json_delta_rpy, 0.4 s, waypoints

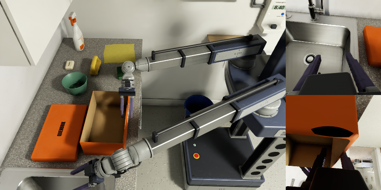R 712 216 88, 1 75 -66, -100 1 0, 32. L 889 554 105, 80 12 -59, 21 -97 8, 60. Camera 620 862 945, 1 -68 -74, -100 -2 1

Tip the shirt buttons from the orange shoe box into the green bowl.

{"right": {"position": {"x": 1.1, "y": -2.6, "z": 15.3}, "rotation": {"roll": 4.9, "pitch": 0.2, "yaw": 0.0}}, "left": {"position": {"x": 0.1, "y": 0.0, "z": 0.2}}}
